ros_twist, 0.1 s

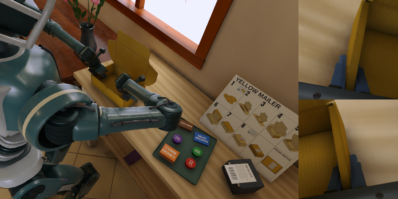R 491 -106 23, 50 1 -87, 4 -100 2, 9. L 479 139 23, 49 1 -87, 3 -100 0, 9. Base. Camera -76 -538 773, 60 36 -71, 66 -73 18

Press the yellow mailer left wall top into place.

right_twist: {linear: {x: -0.089, y: -0.012, z: 0.007}, angular: {x: 0.00, y: 0.00, z: 0.00}}
right_gripper: {position: 0.007}
left_twist: {linear: {x: -0.068, y: -0.008, z: 0.007}, angular: {x: 0.00, y: 0.00, z: 0.00}}
left_gripper: {position: 0.007}
cmd_vel: {linear: {x: 0.000, y: 0.000}, angular: {z: 0.00}}
